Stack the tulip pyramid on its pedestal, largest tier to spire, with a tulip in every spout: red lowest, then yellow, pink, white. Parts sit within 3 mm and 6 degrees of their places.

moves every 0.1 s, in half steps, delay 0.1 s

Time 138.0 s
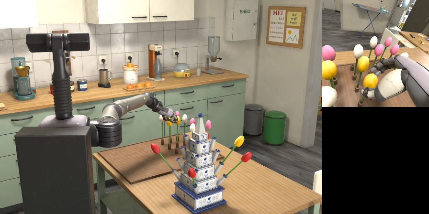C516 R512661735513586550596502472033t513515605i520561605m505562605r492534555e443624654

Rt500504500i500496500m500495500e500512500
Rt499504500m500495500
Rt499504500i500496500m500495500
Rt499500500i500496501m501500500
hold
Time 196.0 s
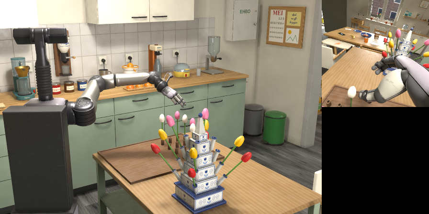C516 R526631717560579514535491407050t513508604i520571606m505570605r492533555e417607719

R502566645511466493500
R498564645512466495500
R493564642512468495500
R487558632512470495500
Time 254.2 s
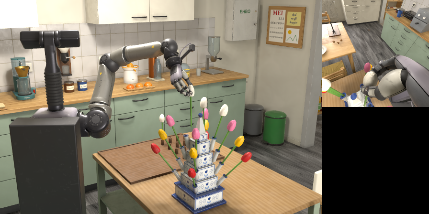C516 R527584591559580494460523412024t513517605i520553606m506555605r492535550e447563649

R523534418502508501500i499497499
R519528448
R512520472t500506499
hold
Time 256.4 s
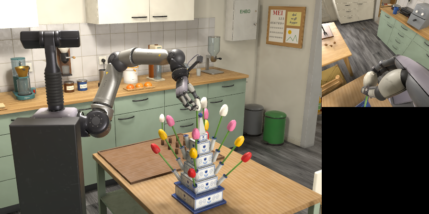C516 R531593577560580492455525414024t513517605i520553606m505555605r492535551e453563645

R501540510
R501542510
R499540509
R499534509
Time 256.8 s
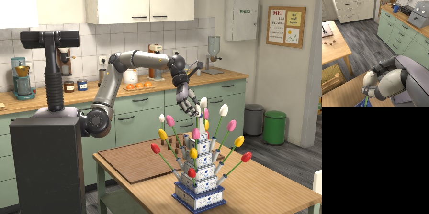C516 R532599578560580492455525414024t513517605i520553606m505555605r492535551e454564647

R498526508
R497516505
R498508503
hold
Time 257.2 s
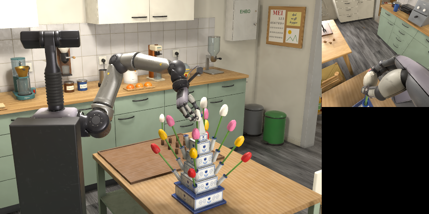C516 R532603579560580492455525414024t513517605i520553606m505555605r492535551e454565648

hold
R497500501t499505499m500498499
R498498499t500502500i500499500m500499500
Rt500499500i500501500m500501500
R498494499t500498500i500502500m500502500
R496476495t500497500i500504500m500504500
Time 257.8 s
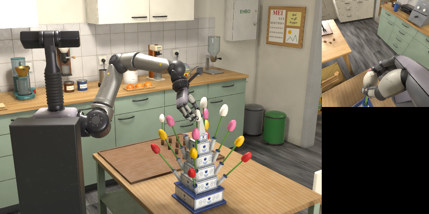C516 R532603579560580492455525414026t513516605i520554606m505556606r492535551e454565648

R495458492t500496500i500505500m500505500
R495444497t500490500i500515500m500513500r500499502
R498442511500498500500t500492500i500514500m500512500r500499503
R507440555498490499500t499496499i500511499r500499504
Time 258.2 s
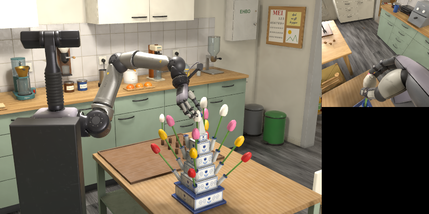C516 R532597578560580492455525414042t513510605i520564606m505565606r492534552e454564646

R514442601498480499500i500504499
R520450639496472500500
R522464659495466501500
R519482667495462501500
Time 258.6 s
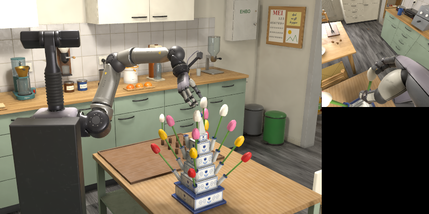C516 R534588594560580497465523409050t512508604i520571605m505571605r492534555e448565651

R518496669496460502500
R515508667493456503500
R512518668493454503500r500500501
R508530667492452505500
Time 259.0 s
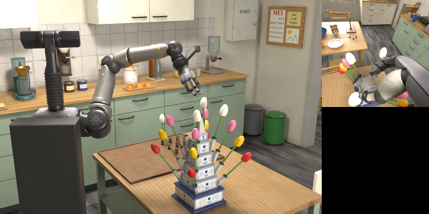C516 R538588622559581508486520403050t512508604i520571605m505571605r492534555e442569657

R504538665491450504500
R501544663491448504500
R498550660491444504500
R493556656490442506500
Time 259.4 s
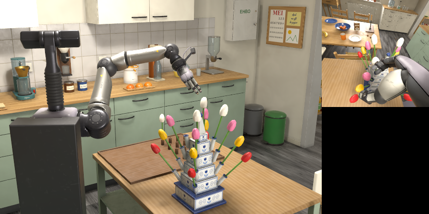C516 R539594650553583519513514402050t512508604i520571605m505571605r492534556e437573662

R489562656488442505500
R485568654487440506500
R482572652485440505500
R476574651485438505500
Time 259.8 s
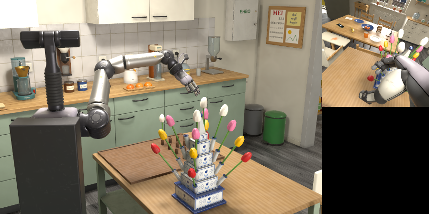C516 R537605676542586528544508411050t512508604i520571605m505571605r492534556e435577665

R471576648485438505500
R465580645485438505500
R460582642485438505500
R454584640485438505500
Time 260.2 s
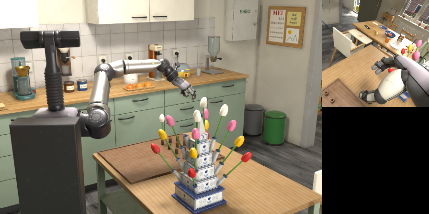C516 R533618700529590533572502431050t512508604i520571605m505571605r492534556e434581669

R447584636484438504500
R439584634484440504500
R434584631485442502500
R425582627486444504500
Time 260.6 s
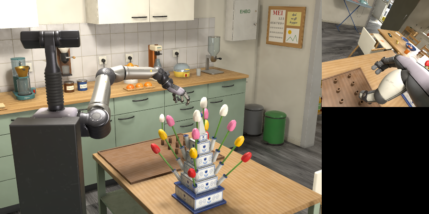C516 R524632723515594531591499459050t512508604i520571605m505571605r492534556e435588673

R419580622487446502500
R415572608489452503500
R416564594490458501500
R426550574493468503500
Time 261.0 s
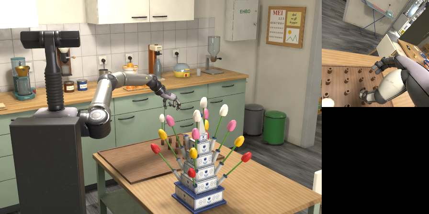C516 R511645743505596526599498487050t512508604i520571605m505571605r492534556e436596676

R437540556495478501500
R456526535
R474516517500494500500
R485506505
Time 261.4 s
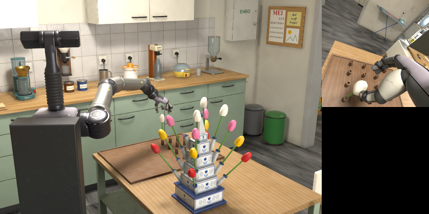C516 R502652751502597524600498499050t512508604i520571605m505571605r492534556e435600678

hold
hold
hold
hold
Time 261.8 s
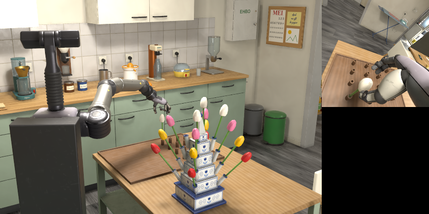C516 R500653752501597524600499500050t512508604i520571605m505571605r492534556e435600678

hold
hold
R499496495
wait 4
R499512497t500506501i500495500m500495500
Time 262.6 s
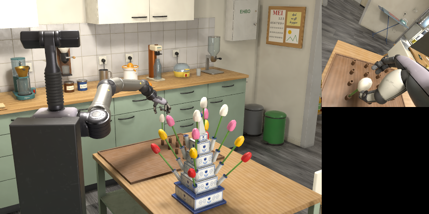C516 R500653752501597524600499500050t512508604i520571605m505571605r492534556e435600678

R502528497
R502538497i500495500m500495500
R502540497t500504500i500495500m500495500
R501532498t500504500i500495500m500495500
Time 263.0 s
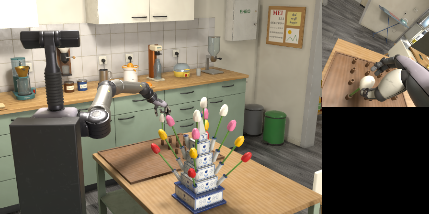C516 R501657752501597524600499500040t512513605i520566605m505566606r492534556e435602678

R499524497t500504500i500495500m500495500
R498514496t500504500i500495500m500494500
Rt500505500i500495500m500494500
R497500498500500500500t500505500i500495500m500494500
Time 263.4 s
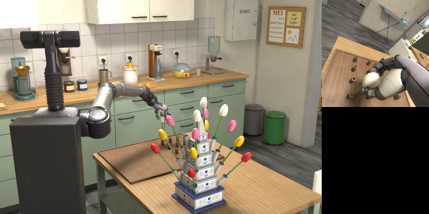C516 R501662752501597524600499500029t513518605i520560605m505559606r492534556e435604679

Rt500505500i500495500m500494500
Rt500500499i500495500m500500499
Rt500504499i499499500m500498499
Rt501509498i499499499m500496498r500500498
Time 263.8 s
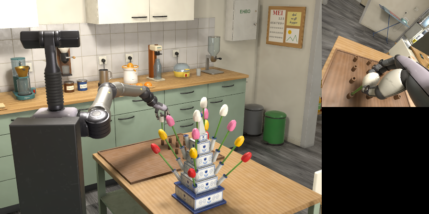C516 R501662752501597524600499500025t513518605i520555606m505557605r492534556e435604679

Rt501508498i499500499m500497499
Rt500507499r500500497
Rt500506499i500498500
R498486499m500496499r500500498
R497466498
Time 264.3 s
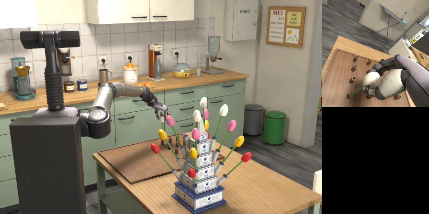C516 R501662752501597524600499500024t513520604i520557605m505557605r492534553e435604679

R498442496
R499424495500504500500r500501499
R512414477498514499500e497472489
R532410447499528497500
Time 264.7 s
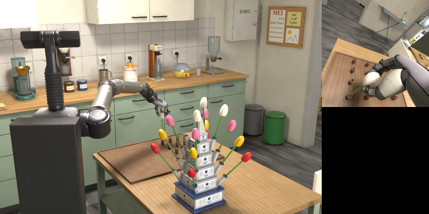C516 R501655752501597524600499500024t513520605i520556606m505557606r492534552e435601678

R553412415500544496500
R566416393501554494500
R572420378500560493500
R572426371500562493500i500497499
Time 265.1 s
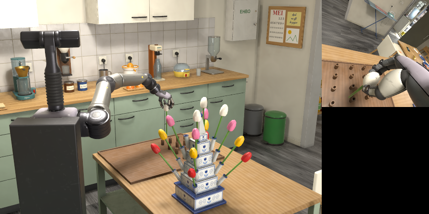C516 R510639739509597523597496476024t513520605i520556606m505557606r492535551e434593675

R567432363500566493500t500507499r500500499
R563436358502568492500
R553438355502568492500
R547438351503568490500
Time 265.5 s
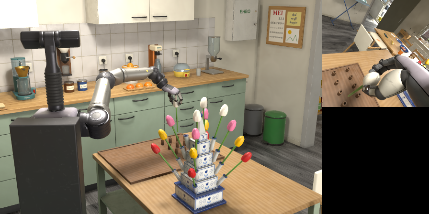C516 R522628717520596518581494442024t513520605i520556605m505557606r492535550e435589673

R537440348503568490500
R529440345503568490500
R520442345503568490500
R511442344503568490500e507486492
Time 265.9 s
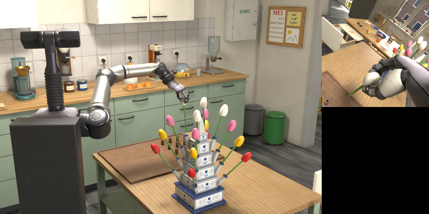C516 R529619692531595511554492416024t512520605i520556605m505557606r492535550e435585671

R504442344506566490500e505486491
R495442344506564490500
R488444344506560490500
R481444344506558490500
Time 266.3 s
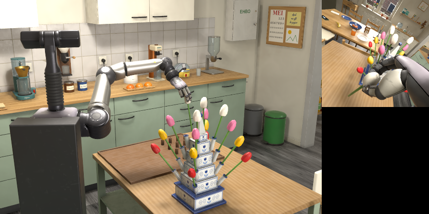C516 R530610666538592501519493402024t512520605i520556605m505557606r492535550e436582669

R472444344506556490500
R466444345508554491500
R458446347507550492500
R454446350507546492500
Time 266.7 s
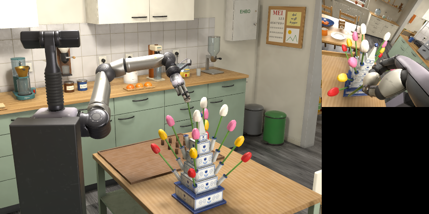C516 R527602644542591494491497400024t512520605i520556605m505557606r492535550e436579667

R449450358506542494500
R449454370506536494500
R451464390503530495500
R458472410503524495500
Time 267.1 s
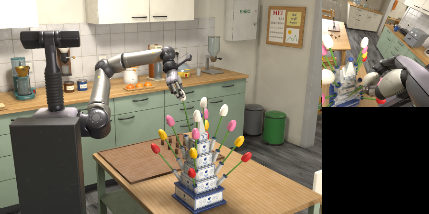C516 R519593618543589487466502406024t512520605i520556605m505557606r492535550e436572661

R468482437502518497500
R479490462t501505499i499498500
hold
hold
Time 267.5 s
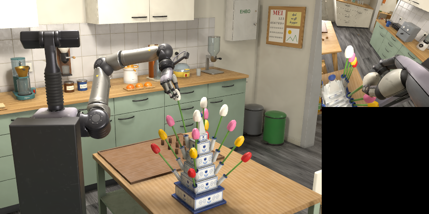C516 R514590608543589484457505410024t513520605i520556605m505557606r492535550e436571660

R497498498498502499500
hold
hold
R497500501500500500500
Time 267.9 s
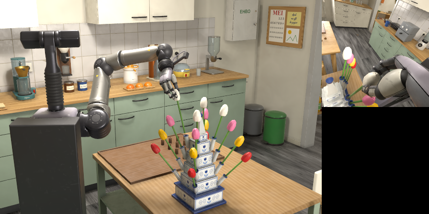C516 R514590607543588483456504410024t513519605i520556606m505557606r492535550e436571660

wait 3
R496500502
hold
hold
R497500501
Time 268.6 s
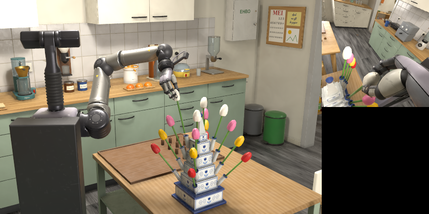C516 R514590608543589483456504410024t513519605i520556606m505557606r492535550e436571660

hold
hold
R498502499499500497500
R499506497
R501514498499500497500t499506499i500498499m500497499
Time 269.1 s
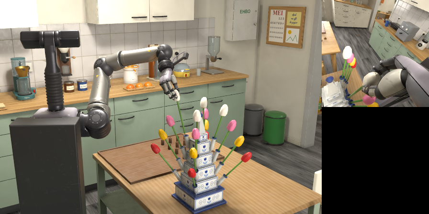C516 R514591608544588483456504410024t513519605i520556606m505557606r492535550e435571660

R504522498499500497500
R505532499
R507540497
R507542497
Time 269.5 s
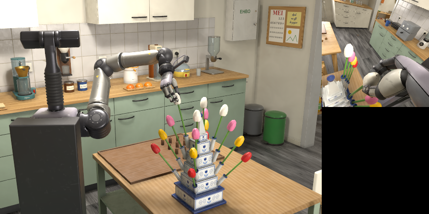C516 R515595607545588483456504410024t512520605i520556605m505557606r492535550e436572661

R507542497
R507534497
R504528498
hold
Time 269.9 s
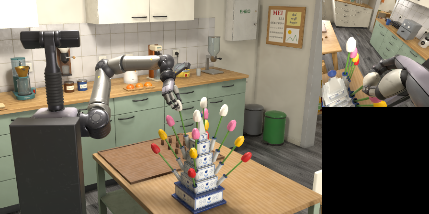C516 R517602607545588483456504410024t512520605i520556605m505557606r492535550e437574663

R498508499
hold
hold
Rt501507499
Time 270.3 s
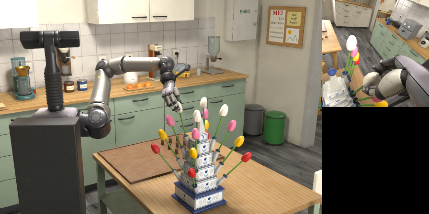C516 R517603607545588483456505410024t512520605i520556605m505557605r492535550e437575663

Rm500496499
Rt501504500i500499500m500498500
Rt499500500i500499500m500499500
R498498499t499498500i500501500m500502500
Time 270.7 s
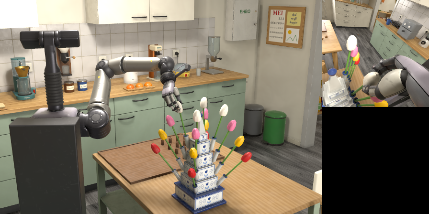C516 R517603607545588483456504410025t513519605i520556605m505557606r492535550e437575663

Rt499497500i500503500m500503500
R496486500t500496500i500505500m500504500
R490466501t500493500i500509500m500508500r500500501
R484436504501500503500t500486499i500516500m500515499r500499503
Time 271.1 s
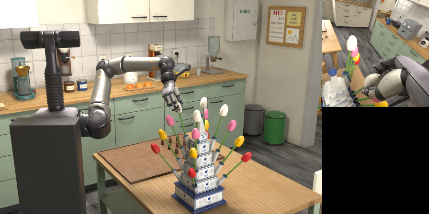C516 R517602607545588483456504410032t512516605i520560605m505561606r492535550e437574663

R481408505501500505500i500514500m500514499r500499504
R485398502502500508500t501492500r500499504
R494404499503500511500m500504500
R502424497503500511500
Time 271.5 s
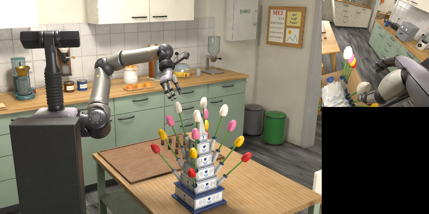C516 R515588608542589483456504410059t512503604i520575605m505575605r492534554e436571660

R504448498
R501468498502500504500
hold
hold
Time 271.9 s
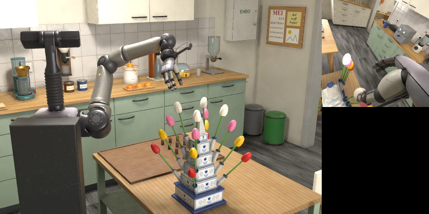C516 R515580607538591485456503410060t513503605i520575605m505576605r492533555e440567655

hold
hold
hold
hold
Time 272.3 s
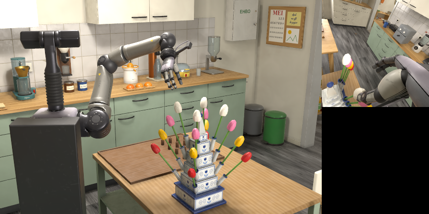C516 R515579607538591485456503410060t513503605i520575605m505576605r492533555e440567655

hold
hold
hold
hold
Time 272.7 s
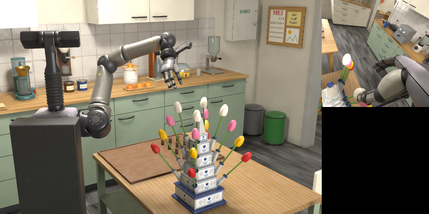C516 R515579607538591485456503410060t513503605i520575605m505576605r492533555e440567655

done
